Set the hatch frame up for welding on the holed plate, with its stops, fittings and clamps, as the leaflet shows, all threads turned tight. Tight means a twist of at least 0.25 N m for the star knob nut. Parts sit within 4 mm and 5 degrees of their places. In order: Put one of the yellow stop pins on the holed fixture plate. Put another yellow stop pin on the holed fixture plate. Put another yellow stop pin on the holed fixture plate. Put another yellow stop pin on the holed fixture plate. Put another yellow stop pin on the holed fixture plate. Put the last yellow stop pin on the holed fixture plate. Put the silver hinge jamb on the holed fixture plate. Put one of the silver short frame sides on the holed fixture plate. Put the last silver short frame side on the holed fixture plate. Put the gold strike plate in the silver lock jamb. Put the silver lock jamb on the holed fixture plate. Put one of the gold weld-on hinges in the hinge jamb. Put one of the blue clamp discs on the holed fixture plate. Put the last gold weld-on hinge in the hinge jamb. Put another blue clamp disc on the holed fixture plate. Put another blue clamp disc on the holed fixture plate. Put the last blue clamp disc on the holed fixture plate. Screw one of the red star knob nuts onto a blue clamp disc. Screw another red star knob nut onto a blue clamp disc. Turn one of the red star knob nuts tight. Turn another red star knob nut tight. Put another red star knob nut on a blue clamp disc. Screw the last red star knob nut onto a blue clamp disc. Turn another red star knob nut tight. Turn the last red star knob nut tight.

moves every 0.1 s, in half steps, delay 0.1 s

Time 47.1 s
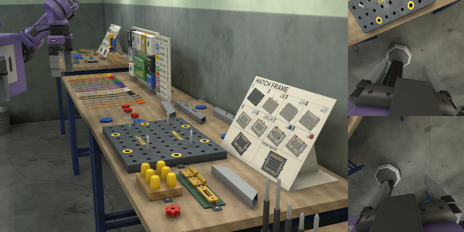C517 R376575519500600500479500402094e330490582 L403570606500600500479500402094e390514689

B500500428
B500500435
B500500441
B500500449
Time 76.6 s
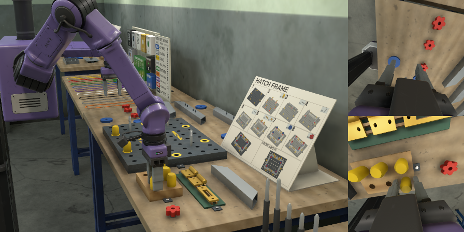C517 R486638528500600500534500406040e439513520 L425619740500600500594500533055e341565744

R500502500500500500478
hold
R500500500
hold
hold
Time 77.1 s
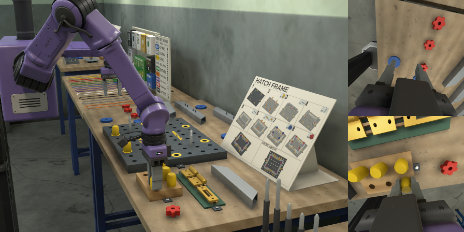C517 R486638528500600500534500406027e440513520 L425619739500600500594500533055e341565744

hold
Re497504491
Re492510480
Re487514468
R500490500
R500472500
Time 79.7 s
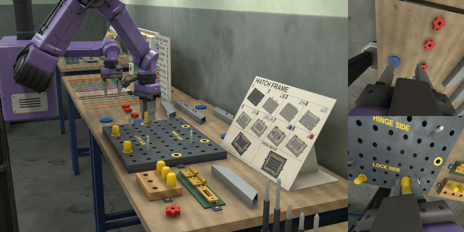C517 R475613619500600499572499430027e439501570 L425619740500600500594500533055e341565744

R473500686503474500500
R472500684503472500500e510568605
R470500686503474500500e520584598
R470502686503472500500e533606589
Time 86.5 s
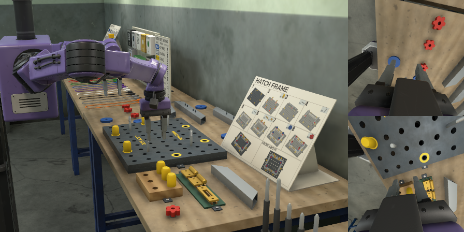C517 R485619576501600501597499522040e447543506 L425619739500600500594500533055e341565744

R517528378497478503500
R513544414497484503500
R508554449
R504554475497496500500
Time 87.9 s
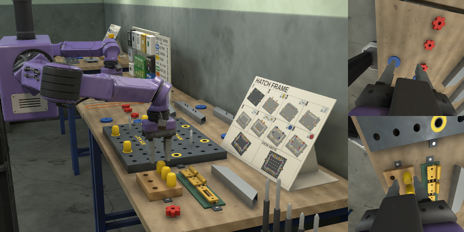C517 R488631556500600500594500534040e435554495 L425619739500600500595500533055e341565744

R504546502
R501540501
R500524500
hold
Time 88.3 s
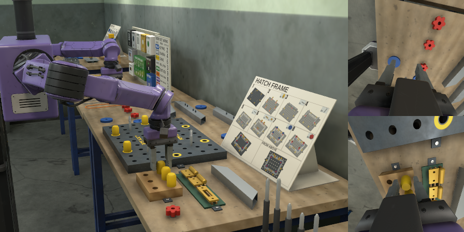C517 R489637556500600500594500534040e437554497 L425619740500600500595500533055e341565744

hold
hold
hold
R500500500500500500478
hold
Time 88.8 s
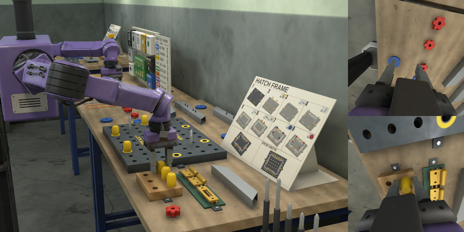C517 R489638556500600500594500534040e437554497 L425619740500600500594500533055e341565744

hold
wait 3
R500486500
R500470500
R500450500
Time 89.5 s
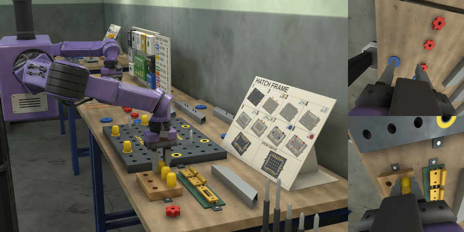C517 R489638556500600500594500534027e437554496 L425619740500600500594500533055e341565744

R500438503
R504446516
R510464532
R522482562
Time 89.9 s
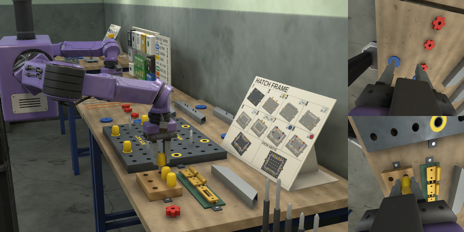C517 R489630556500600500594500534027e436554495 L425619739500600500594500533055e341565744

R532492593e578454570
R541496623
R547498642
R545498643
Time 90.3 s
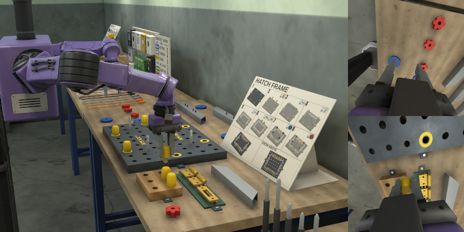C517 R493628567500600499594501534027e446547504 L425619739500600500595500533055e341565744

R542500630
R530504600
R521508567
R510514537
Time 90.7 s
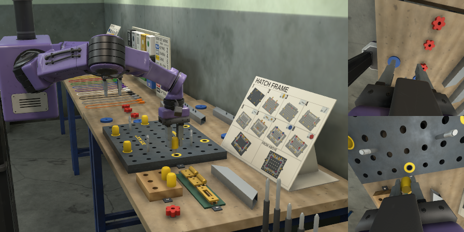C517 R500628587500600499594501534027e459542522 L425619740500600500594500533055e341565744

R505516517
R503512506
hold
hold
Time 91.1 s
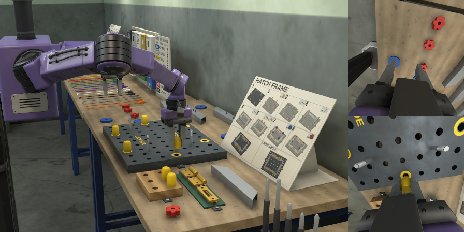C517 R501631592500600500594500534027e461542527 L425619739500600500595500533055e341565744

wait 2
R499500499
R497502500
R497506500e500510494
R499510501
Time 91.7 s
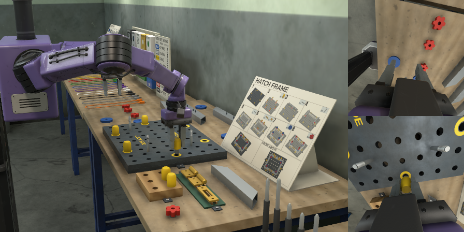C517 R501631592500600500594500534027e461542527 L425619740500600500594500533055e341565744

R499512501
R500514500
R500514500
R500514500
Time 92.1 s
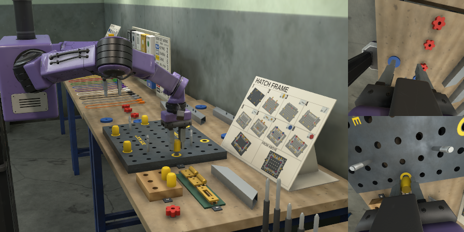C517 R501633592500600500594500534027e462544527 L425619739500600500594500533055e341565744

R500516500
R500514500
R500514500
R500514500
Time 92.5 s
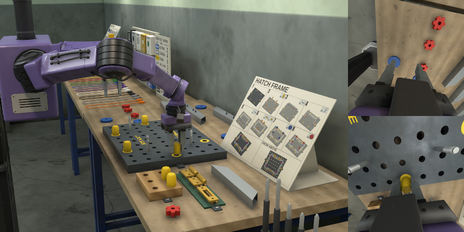C517 R501636592500600500594500534027e462545527 L425619739500600500594500533055e341565744

R500512500
hold
R500504500500500500513
hold
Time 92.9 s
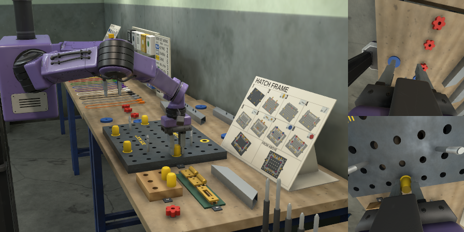C517 R501638592500600500594500534027e462545528 L425619740500600500595500533055e341565744

hold
hold
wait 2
R499484499
R499466499
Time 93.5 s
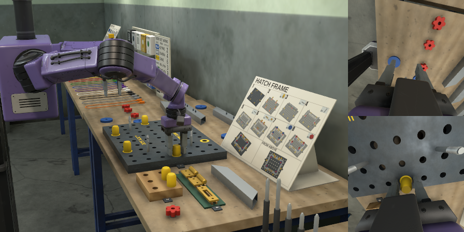C517 R501637592500600500594500534040e462545528 L425619740500600500594500533055e341565744

R500442497
R499432493
R495442474
R491462446e468496445
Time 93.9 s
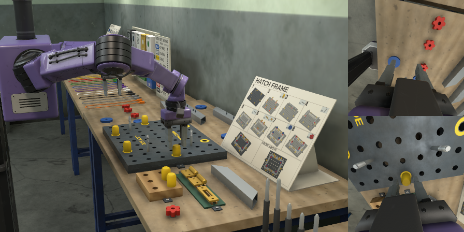C517 R501629591500600500594500534040e460541525 L425619740500600500594500533055e341565744

R484482406e450510413
R478492370e431526390
R475496343e410544373
R471500330e392556371
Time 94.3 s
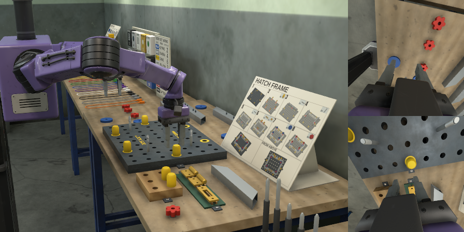C517 R498626575500600500594500534040e451544511 L425619740500600500595500533055e341565744

R470502332
R471504345
R476506377
R482512410
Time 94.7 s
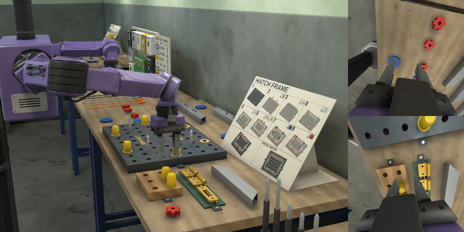C517 R494626551501600501594499534040e434554494 L425619739500600500595500533055e341565744

R491516446
R495520472
R499516490
hold
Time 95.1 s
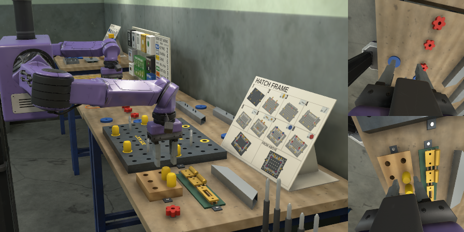C517 R493629544500600500594500534040e429558492 L425619740500600500594500533055e341565744

hold
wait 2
R500508500
R501518499
R501534499
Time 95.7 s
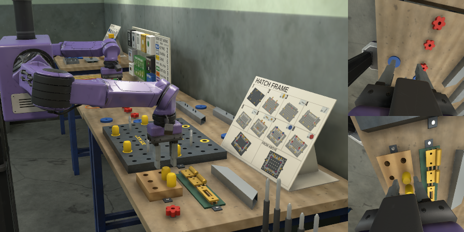C517 R493630544500600500594500534040e430558492 L425619740500600500594500533055e341565744

R501544499
R501544499
R501538499
R501524499
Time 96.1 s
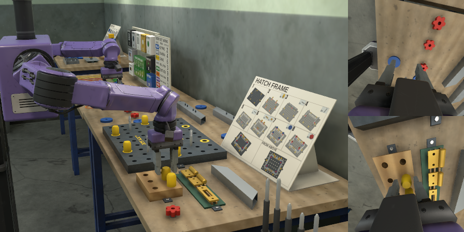C517 R493635544500600500594500534040e431558492 L425619740500600500595500533055e341565744

hold
hold
hold
hold
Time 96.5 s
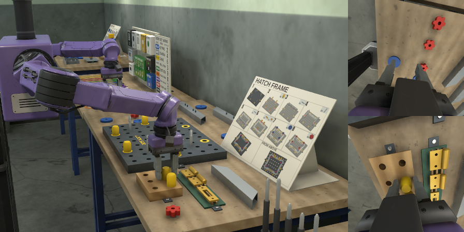C517 R493638544500600500594500534040e432557493 L425619740500600500594500533055e341565744

R500500500500500500478
hold
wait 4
R500484500
R499462501
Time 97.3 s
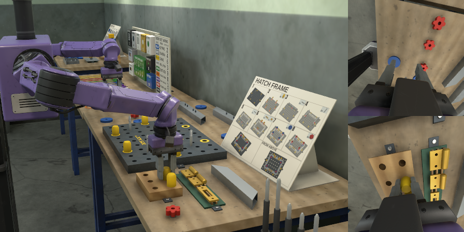C517 R493638544500600500594500534027e432557493 L425619740500600500594500533055e341565744

R500426506
R498394515
R496372539
R492370570
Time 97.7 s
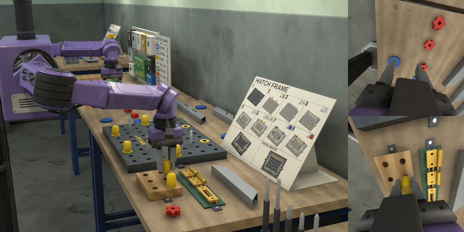C517 R493630545500600500594500534027e430558492 L425619739500600500594500533055e341565744

R489392611
R485422645e578416564
R484454668e593412586
R482478680
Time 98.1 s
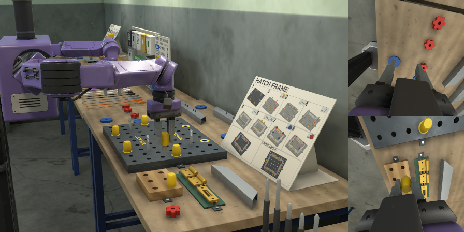C517 R492612561500600499594500534027e440546499 L425619739500600500594500533055e341565744

R480490687
R479498689503500500500
R479498689e581448646
R477500690e571462653
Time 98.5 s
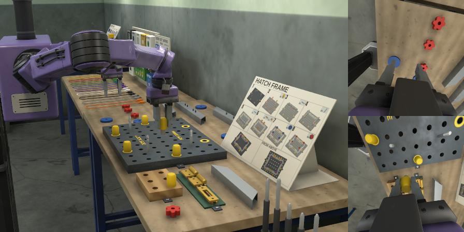C517 R489610588500600499594501534027e454534519 L425619739500600500595500533055e341565744

R477500690e560474659
R477500690e550484666
R480500690
R480500690
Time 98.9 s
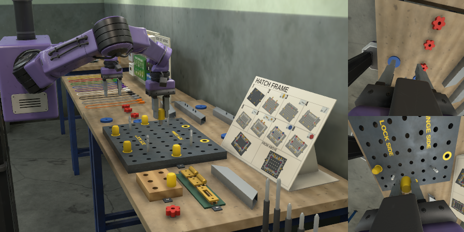C517 R487610613500600499594501534027e461531537 L425619740500600500595500533055e341565744

R480500690e510510673
R477500687e498522671
R479500678e487530662
R481500662e476534648
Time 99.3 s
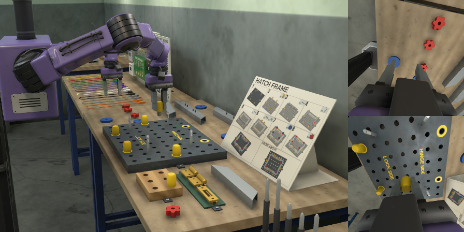C517 R484610641500600499594501534027e464532564 L425619740500600500594500533055e341565744

R485498628
R488498593
R494498555
hold
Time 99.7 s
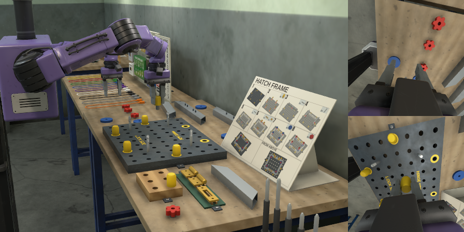C517 R482610663500600499594501534027e461536584 L425619740500600500594500533055e341565744

hold
hold
hold
hold
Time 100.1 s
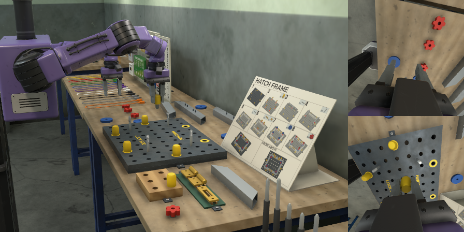C517 R482610666500600500594500534027e460537587 L425619740500600500595500533055e341565744

B504500500
B516500500
B533500500
B547500501
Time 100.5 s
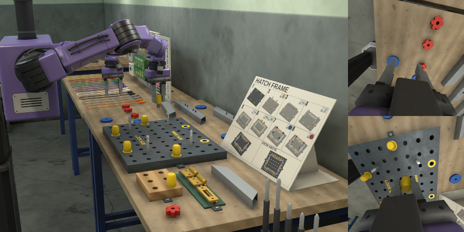C517 R484609667501600500594499534027e462537588 L428619740501600500594499533055e343565745

B555500501
B554500501
B546500500
B532500500
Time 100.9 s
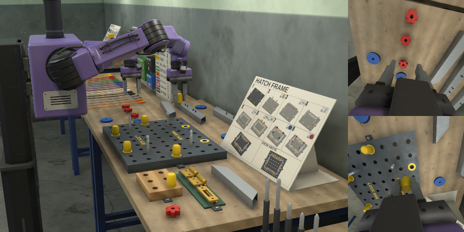C517 R509611675499600499594501535027e486537595 L452620748499600500594501533055e367565753

B515500500
hold
hold
hold
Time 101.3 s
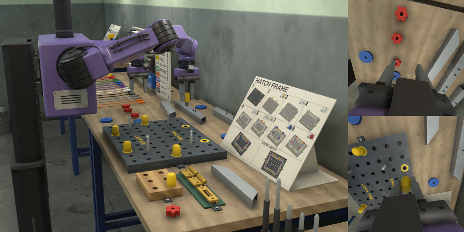C517 R511610676500600500594500535027e489537597 L455619749500600500594500533055e371565754

hold
hold
hold
hold
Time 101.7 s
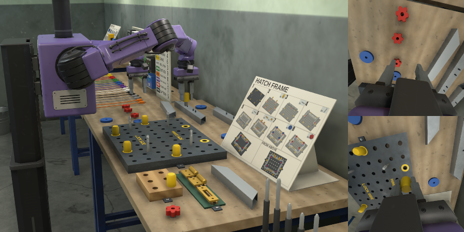C517 R511610676500600500594500535027e489537597 L455619749500600500594500533055e370565754

hold
R499508499
R499524499
R499550499
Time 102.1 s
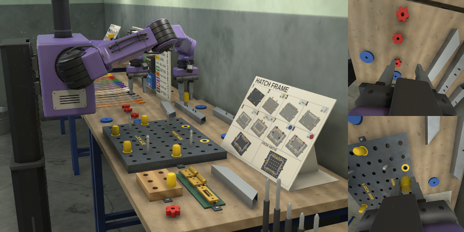C517 R511611676500600500594500535027e489537597 L454619749500600500594500533055e370565754

R497572497
R497588497
R497592497e510550507
R497580497e508544506
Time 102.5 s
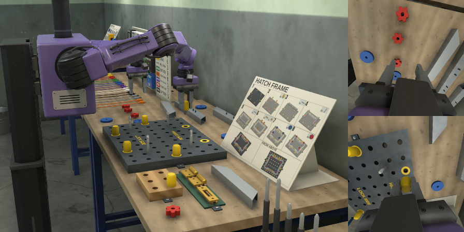C517 R511621675500600500594500535027e490541598 L454619749500600500594500533055e370565754

R497558497
R499534499
hold
hold
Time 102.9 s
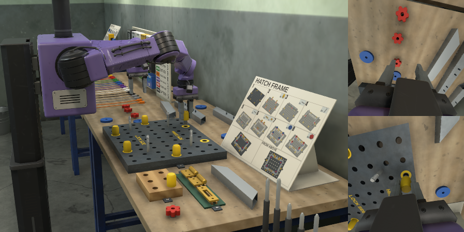C517 R510631675500600500594500535027e491547599 L454619749500600500594500533055e370565754

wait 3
R500500500
R499502501
R500506500
R500510500
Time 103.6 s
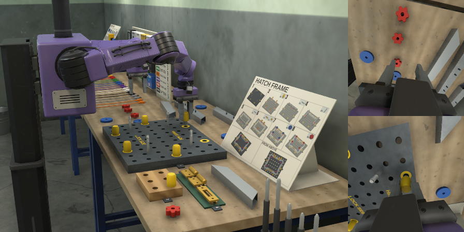C517 R510631675500600500594500535027e491548599 L454619749500600500594500533055e370565754

R500514500
R500514500
R500514500
R500514500
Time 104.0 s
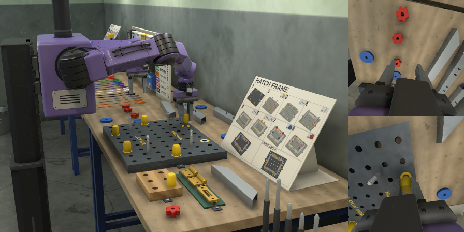C517 R510633675500600500594500535027e491548599 L454619749500600500594500533055e370565754

R500516500
R500516500
R499516499
R500514500
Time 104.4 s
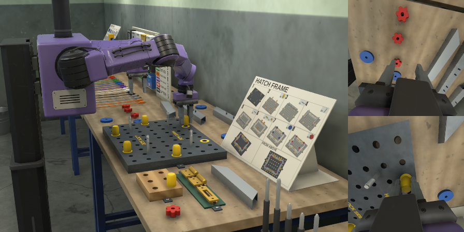C517 R510636675500600500594500535027e491550600 L454619749500600500594500533055e370565754

hold
R500506500500500500513
hold
hold
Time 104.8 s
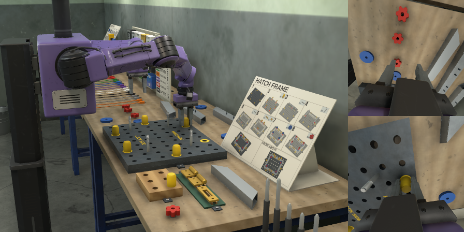C517 R511638675500600500594500535036e491551600 L454619749500600500594500533055e370565754

hold
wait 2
R499484499 L506500500
R499466499 L513502499
R499432493500502500500 L528506498
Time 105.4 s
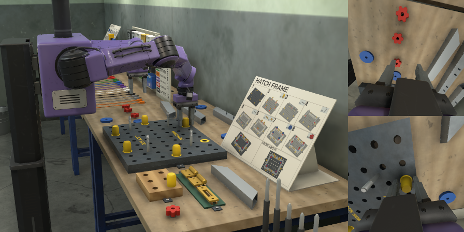C517 R510636675500600500594500535040e491550600 L455619749500600500594500533055e371564754

R499408482500506500500e505446468 L543508499
R497408456500514500500e509432442 L561512498
R494422426500524500500 L577514497
R492450388500534500500 L592514496
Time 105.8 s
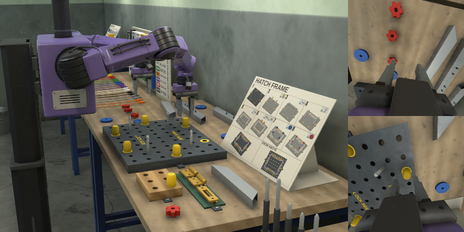C517 R510623671501600500596499529040e492541593 L462621749499600500594501533055e380551755

R488474358500544500500e512428372 L605514496
R487490335501550501500e506434356 L612516494
R483498325500554503500e496444351 L616516493
R481500321500556503500e483450349 L618518492
